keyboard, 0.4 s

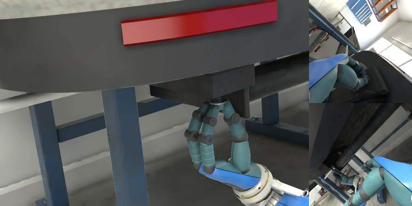R 294 265 643, -86 0 -50, -50 0 86, 96, tips 15 -12 123, 21 106 124, 4 106 125. L 71 190 609, -1 -100 0, 90 -1 43, 8, tips 17 -36 124, 24 -58 124, 5 -59 125. Base. Camera 363, -3 27 96, 99 11 0

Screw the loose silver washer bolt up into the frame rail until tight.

L> f1 s1 e3 z2 thumb 0 24 9 index 2 -9 3 middle 0 -13 6
